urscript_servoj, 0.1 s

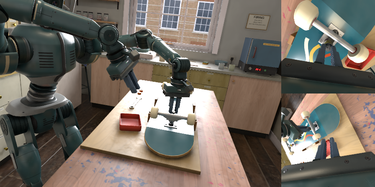R joints 126 17 -120 88 -54 45 -126, 530 28 266, 27 45 -85, 11 -90 -43, 12. L joints 108 31 -126 65 -64 74 161, 583 266 126, -1 0 -100, -69 -72 1, 16. Torso joints 418. Base. Camera 946 -551 492, -53 78 -32, 81 58 10
servoj([2.1944, 0.3014, -2.0869, 1.5346, -0.9363, 0.7890, -2.1942]) # right
rq_move(228) # right
servoj([1.8885, 0.5416, -2.1982, 1.1342, -1.1099, 1.2973, 2.8155]) # left
rq_move(218) # left
set_torso([0.418])
set_base([0.000, 0.000, 0.0000])

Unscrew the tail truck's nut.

servoj([1.8872, 0.5351, -2.1995, 1.1266, -1.1094, 1.3054, 2.8147]) # left
rq_move(183) # left
